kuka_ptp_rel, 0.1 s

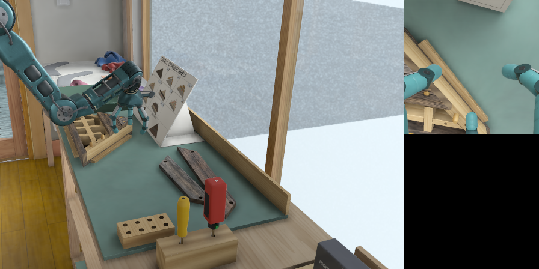R joints -11 23 95 36 -97 130, 495 147 101, -5 2 -100, -30 -95 0, 93, tips 0 -54 152, 48 27 152, -47 27 152. Torso joints 728. Base. Camera 99 -1331 725, 39 83 -39, 91 -41 4

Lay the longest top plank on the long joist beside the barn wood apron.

PTP_REL {A1 2.76, A2 0.70, A3 -1.89, A4 -1.68, A5 2.38, A6 1.79}
GRIP(92.0)
